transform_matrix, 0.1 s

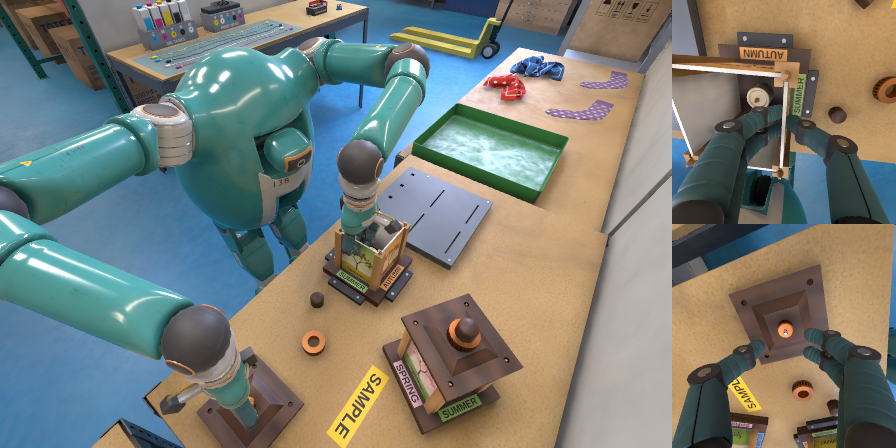R 445 -440 64, 0 1 -100, -96 27 0, 42, tips 0 -30 145, 12 30 147, -12 29 146. L 431 -89 112, 0 9 -100, 1 -100 -9, 0, tips 0 10 145, 12 -7 146, -12 -7 146. Base. Camera 658 -465 647, -42 54 -73, 79 62 1
right matrix: -0.271 -0.962 0.002 0.445 -0.962 0.271 0.008 -0.440 -0.008 0.000 -1.000 0.064; gripper: 0.042; thumb: 0.000 -0.030 0.145; index: 0.012 0.030 0.147; middle: -0.012 0.029 0.146
left matrix: 1.000 0.011 0.001 0.431 0.011 -0.996 0.094 -0.089 0.002 -0.094 -0.996 0.112; gripper: 0.000; thumb: 0.000 0.010 0.145; index: 0.012 -0.007 0.146; middle: -0.012 -0.007 0.146
base: 0.000 0.000 0.000

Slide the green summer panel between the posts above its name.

right matrix: -0.271 -0.963 0.003 0.444 -0.962 0.271 0.008 -0.440 -0.008 -0.001 -1.000 0.045; gripper: 0.036; thumb: 0.000 -0.028 0.145; index: 0.012 0.027 0.146; middle: -0.012 0.027 0.146
left matrix: 1.000 0.016 0.001 0.431 0.015 -0.995 0.094 -0.089 0.002 -0.094 -0.996 0.112; gripper: 0.003; thumb: 0.000 0.012 0.145; index: 0.012 -0.009 0.146; middle: -0.012 -0.009 0.146
